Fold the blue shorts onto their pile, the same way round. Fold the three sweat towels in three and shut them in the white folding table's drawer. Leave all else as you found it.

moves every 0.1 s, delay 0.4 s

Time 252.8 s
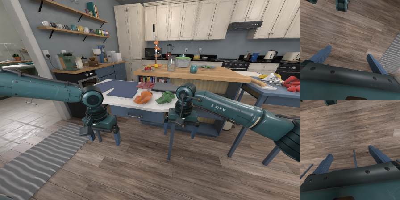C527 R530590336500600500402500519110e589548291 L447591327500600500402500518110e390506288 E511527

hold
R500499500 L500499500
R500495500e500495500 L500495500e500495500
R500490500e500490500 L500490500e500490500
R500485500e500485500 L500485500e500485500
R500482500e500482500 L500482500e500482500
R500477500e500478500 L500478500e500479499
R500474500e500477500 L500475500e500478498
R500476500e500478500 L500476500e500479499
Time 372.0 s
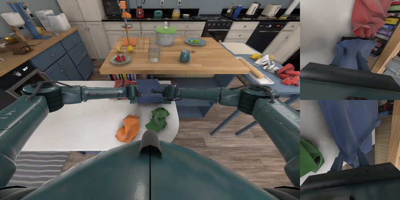C549 R522631372500579561500439579040e583561305 L473631372500579562499438579040e412559305 E500549

R500478486492500500500 L500477486492500500500e494482501
R500477487492500500500 L500478487491500500500
R500477489491500499500 L500477488491501500500
R500481490492500500500 L500481490492501500500
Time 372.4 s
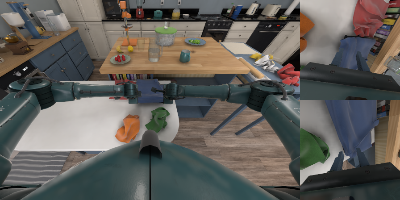C549 R522623366499582558500442582040e587556304 L473623366500581558500442581040e408555305 E500549

R499483492494500500500 L500483492494500500500
R500488494495500500500 L500488494495500500500
R500492496496500500500 L500492496497500500500
R500496498 L500496498
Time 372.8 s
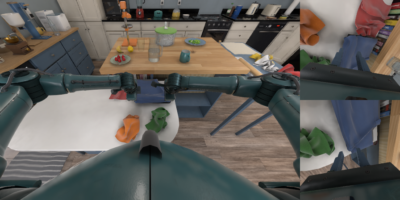C549 R522614361500588548500452588040e589550305 L472614360500588548500452588040e405548305 E500549

hold
hold
hold
R506500497499500501530 L498505498498500500512
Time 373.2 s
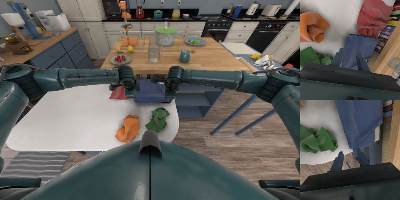C549 R522609358500591542500458591040e589547305 L472609358500590543500457590040e404545305 E500549

R512499493498500503500 L496509496495500500500
R520498489497499506500 L493514493493500500500
R524497485496499508500 L492517490491500500500
R528497483495499509500 L490521488490500500500
R529497482494498509500 L489522488489500500500
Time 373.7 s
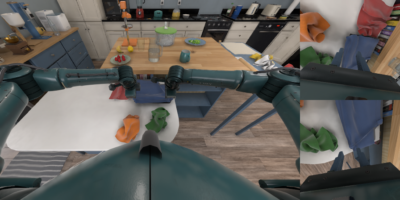C549 R523609357499591541500459591048e592547303 L472610357500591541500459591048e404546305 E500549

R531497482494498509500 L488524488489500500500
R532497481494499510500 L488525487489500500500
R531497481495499509500 L489524487489500500500e499507498
R531496481495499509500 L490524488489500500500
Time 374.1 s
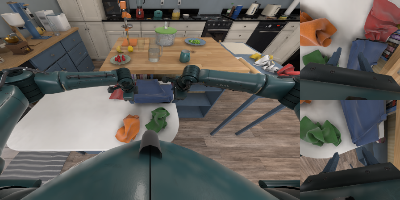C549 R532608352489593536503464593070e603547296 L469616354500595530500470595052e403548304 E500549

R530496481494499509500 L493523491491500500500
R530496482494499509500 L495523492493500500500
R527496484495499509500 L496521493495500500500
R523497486495499507500 L497520494496500500500
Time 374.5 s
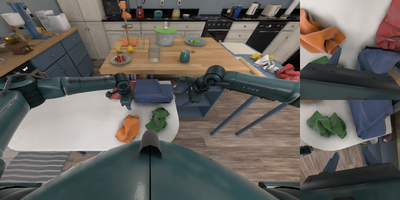C549 R545606344476593529505472596070e616546282 L464627348500599514500486599052e402552302 E500549

R516498490496499505500 L498515496497500500500
R511499493498499503500 L499510497498500500500
R506500496 L499504499
hold
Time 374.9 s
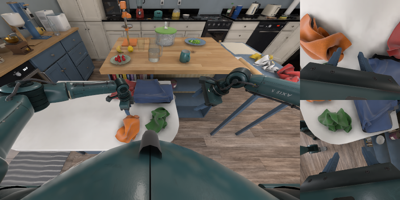C549 R558604336462590520507481598070e626544265 L461637344500600503500497600052e403557302 E500549

hold
L500501500
hold
L500503500
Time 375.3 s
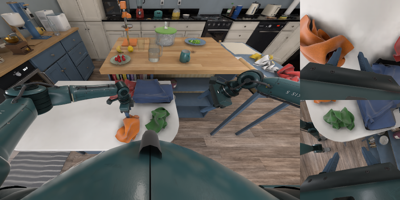C549 R563604333459589518507484598070e627543262 L461641343500600500500500600052e404559302 E500549

L500505500
L500508499
L500511499
L500513499
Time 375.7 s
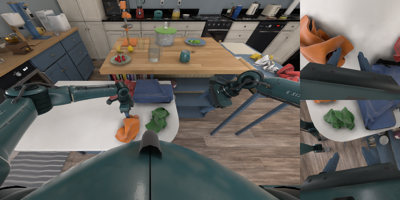C549 R563604333459589518507484598070e627543262 L461641343500600500500500600052e404559302 E500549

L500513499
L499512499
L499510499
L500508499
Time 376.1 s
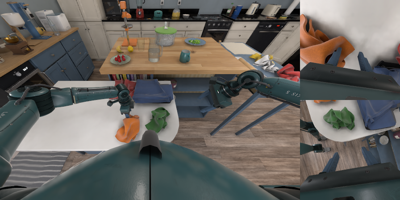C549 R563604333459589518507484598070e627543262 L461645343500600500500500600052e405560301 E500549

L500507499
hold
hold
hold
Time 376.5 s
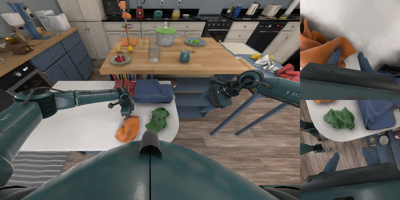C549 R563604333459589518507484598070e627543262 L461649343500600500500500600052e406563301 E500549

L499506499500500501494
L499506498
L499506499501499500493
L499506498
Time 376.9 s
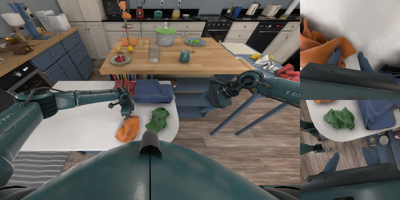C549 R563604333459589518507484598070e627543262 L461649343501600500500500600052e406563301 E500549

L499506498502500500490e498498500
L499506497502500501490e499499500
L499506498502500501495
L499506498
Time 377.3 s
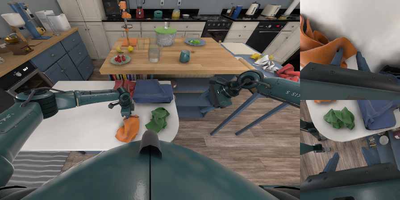C549 R563604333459589518507484598070e627543263 L461649342500600498500502600040e406563301 E500549

L499506498501500500492
L499506497
L498506498501500500494
L498506497
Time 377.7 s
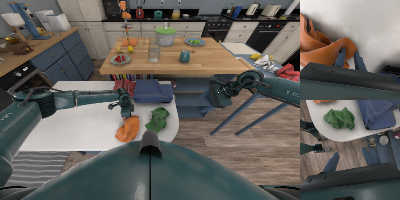C549 R563604333459589518507484598070e627543263 L461649341500600500500500600027e405562301 E500549

L498506498501499501493
L498506496500499501493
L498506497
L499506497501500500495
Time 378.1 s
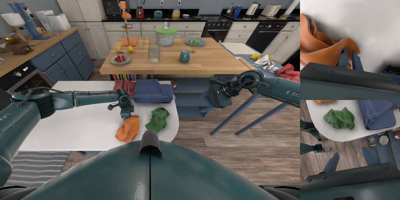C549 R563604333459589518507484598070e627543263 L461649340501600500500500600014e404562301 E500549

hold
L498506500500500501500
hold
hold
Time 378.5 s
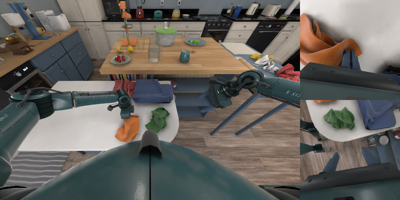C549 R563604333459589518507484598070e627543262 L461649338501600500500500600000e403562300 E500549

hold
hold
hold
hold
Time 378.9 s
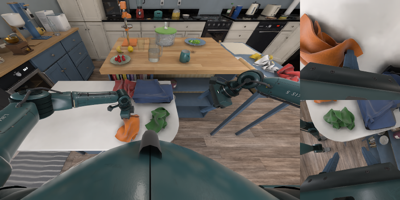C549 R563604333459589518507484598070e627543263 L461649338501600500500500600000e404562301 E500549

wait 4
L498500501500500501520
L498494503498500501540
L499492506497500500540
L501492509496500500534
R500500500 L501495510496500500500
L500499510496500500500
L500503508497500500500
L500506505
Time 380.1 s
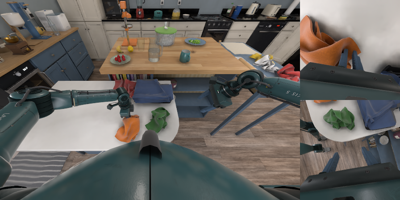C549 R563604333459589517507484598070e627543262 L460647339500600497500503600019e404561301 E500549

L500508502
L500509501
L500508501
L500506500
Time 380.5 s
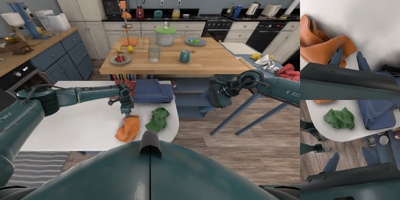C549 R563604333459589518507484598070e627543262 L461647343500600491499509600044e408562303 E500549

L500504500
hold
hold
L500504500
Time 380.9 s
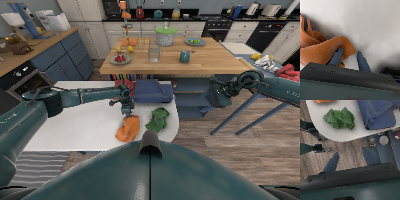C549 R563604333459589518507484598070e627543262 L461650344500600491500509600044e410564303 E500549

L500505500501500500493
hold
L499505500
hold
L499505500501500500490
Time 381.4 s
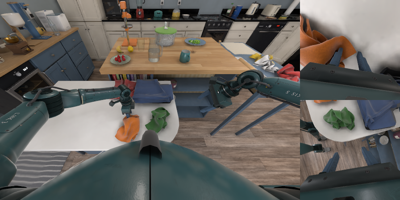C549 R563604333459589518507484598070e627543262 L461650344500600491500509600044e410564303 E500549

L499505499501500500490
hold
L498505500501499501503
L498505500501499501496
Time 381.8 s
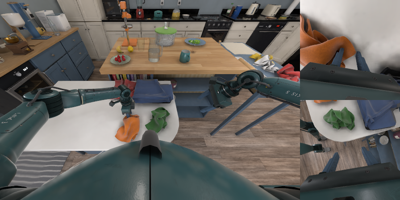C549 R562604333459589518507484598070e627543263 L461650344500600491500509600034e410564303 E500549

L499505499500500501500
L499505498
hold
L498505500501500500492
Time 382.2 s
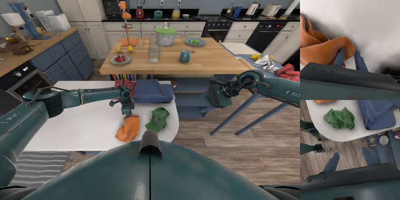C549 R562604333459589518507484598070e627543262 L461650344501600491500509600032e409564303 E500549

hold
L498505500501500500494
L498505499
L499505499501499501494
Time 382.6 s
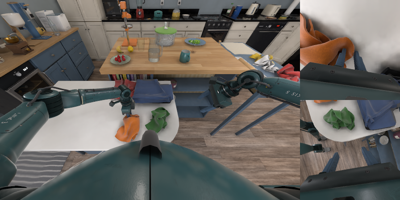C549 R562604333459589518507484598070e627543263 L461650343500600490500510600021e410564303 E500549

L499506499501499501494
L499505498
hold
hold
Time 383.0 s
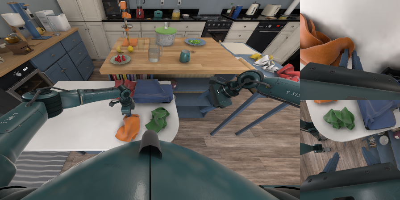C549 R562604333459589518507484598070e627543263 L461650343501600491500509600008e409564303 E500549

hold
hold
hold
hold
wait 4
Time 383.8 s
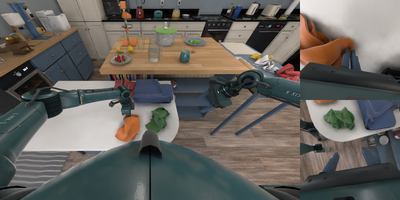C549 R563604333459589518507484598070e627543262 L461650343500600492500508600005e409564302 E500549

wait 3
L499498498
L499490497501500500500e494491501
L500480497502500500500
L500471496503500500500
L500466496503500500500
L500464496503500500500
L500462496503500500500
L500463496502500500500
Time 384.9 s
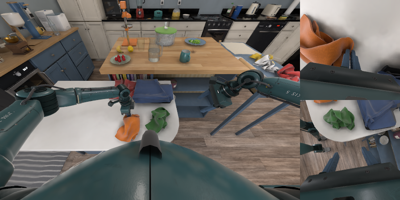C549 R563604333459589517507484598070e627543262 L461646342500600493500507600005e407561302 E500549

L501463497502500499500e488480497
L502463497502500497500e488481496
L502463496502500495500e487484494
L503462496502500493500e486487492
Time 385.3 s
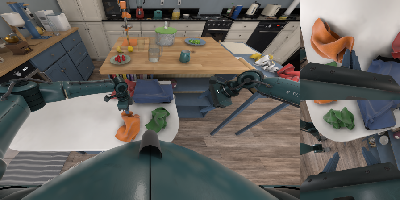C549 R563604333459589518507484598070e627543262 L461631340500600498500502600005e400554301 E500549

L503463497502500492500e487487492
L503462497502500492500
L503462497501500492500
L503462497501500492500
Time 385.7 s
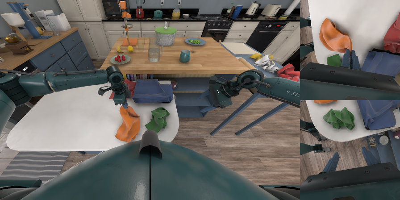C549 R563604333459589518507484598070e627543262 L461613339506600502499498600005e394545298 E500549

L503462497502500493500
L504462497502500493500
L504462497502499492500
L504463497501499492500e493488493
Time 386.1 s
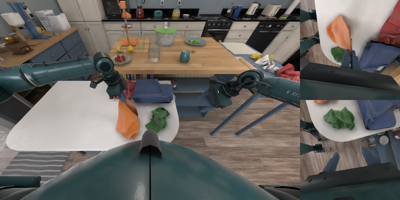C549 R563604333459589517507484598070e627543262 L463599338516599504499496600005e390541296 E500549

L504462498502500492500e493487493
L505461500502500491500
L506462502502499490500
L508462504502499488500
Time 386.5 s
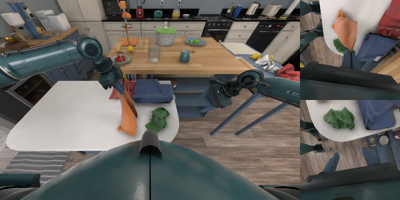C549 R563604333459589518507484598070e627543262 L464581336528596508497493600005e385535292 E500549

L508461505502499487500
L508462505502499487500
L508461505502498488500
L508462505502498488500e499493498
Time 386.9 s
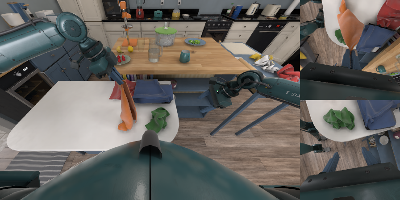C549 R563604333459589518507484598070e627543262 L466567336538592510496491599005e384533290 E500549

L508466504502499489500e499494498
L506471504502499491500e500495499
L505479503502499493500
L503485502501499495500
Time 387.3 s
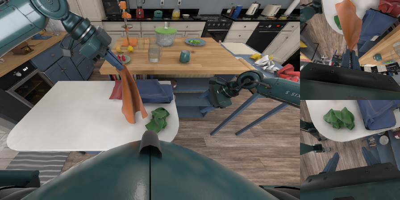C549 R563604333459589517507484598070e627543262 L469551339554583514492489599005e383531289 E500549

L501493501
hold
hold
hold
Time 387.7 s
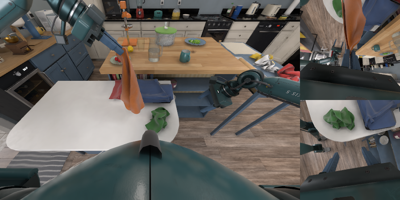C549 R562604333459589518507484598070e627543262 L472537340565574518488487598005e383528288 E500549

hold
hold
L500501500
hold
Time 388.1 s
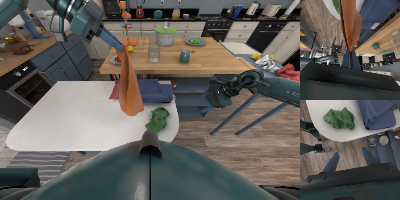C549 R563604333459589518507484598070e627543262 L472536341566573518488487598005e383528289 E500549

hold
hold
hold
hold
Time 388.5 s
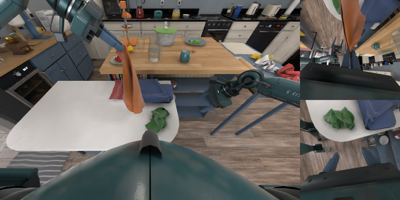C549 R563604333459589518507484598070e627543262 L472536341566573518488487598005e383528289 E500549

hold
hold
hold
hold
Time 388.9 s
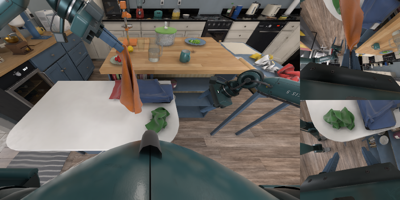C549 R563604333459589518507484598070e627543262 L472536341566573518488487598005e383528289 E500549

hold
hold
hold
hold
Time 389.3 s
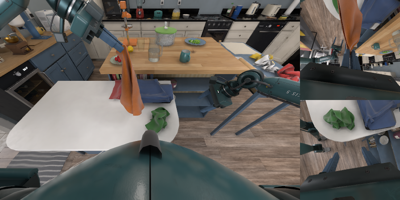C549 R563604333459589518507484598070e627543262 L472536341566573518488487598005e383528289 E500549

hold
hold
hold
hold
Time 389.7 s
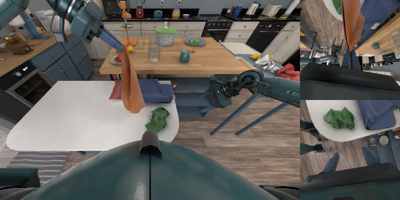C549 R563604333459589518507484598070e627543262 L472536341566573518488487598005e383528289 E500549

hold
hold
hold
hold
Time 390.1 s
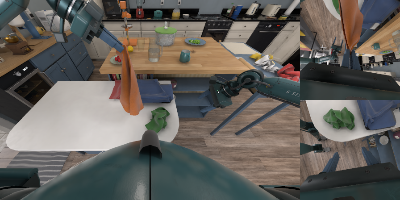C549 R563604333459589518507484598070e627543262 L472536341566573518488487598005e383528289 E500549

hold
hold
hold
hold
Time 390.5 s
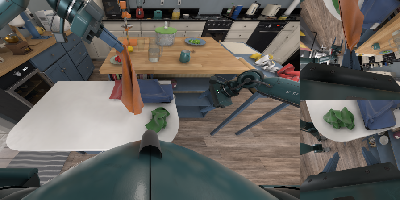C549 R563604333459589518507484598070e627543262 L472536341566573518488487598005e383528289 E500549

hold
hold
hold
hold
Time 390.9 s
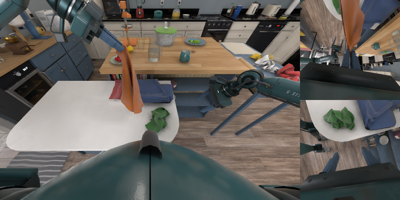C549 R563604333459589518507484598070e627543262 L472536341566573518488487598005e383528289 E500549

hold
hold
hold
hold
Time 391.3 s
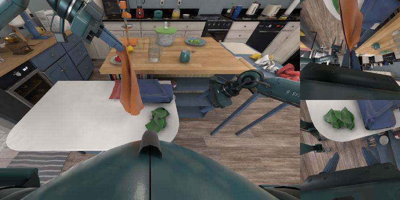C549 R563604333459589518507484598070e627543262 L472536341566573518488487598005e383528289 E500549

hold
hold
hold
hold
